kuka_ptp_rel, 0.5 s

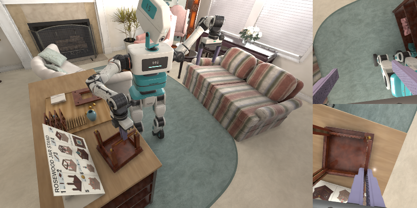R joints 90 40 -73 63 82 -105 -91, 576 -338 1041, 0 0 -100, 92 38 0, 6. L joints 8 137 24 104 -35 102 -152, 298 324 1267, 0 0 -100, 0 -100 0, 128. Torso joints 390. Base. Camera 1061 -381 1716, -68 31 -67, 36 93 6

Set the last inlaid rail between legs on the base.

R: PTP_REL {A1 -1.78, A2 1.34, A3 -1.90, A4 2.32, A5 0.31, A6 3.20, A7 1.37}
R: GRIP(0.3)
